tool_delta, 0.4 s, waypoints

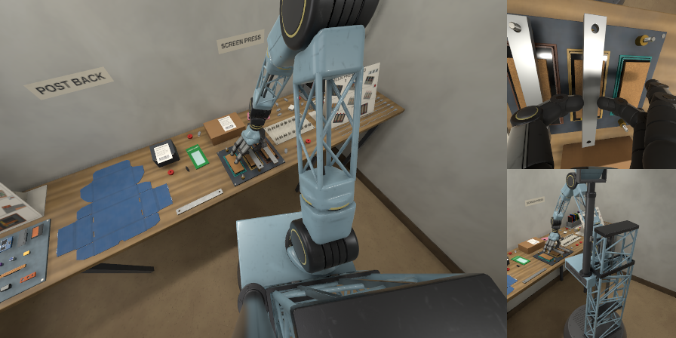R -17 749 571, -15 98 -10, -86 -18 -47, 21, tips 0 -25 157, 30 101 174, 0 19 161, -30 95 176. Base. Camera 806, 0 85 52, 100 0 0

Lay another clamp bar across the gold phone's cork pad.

R498500509495500500486t500506497i500500500m500490495 B500500500
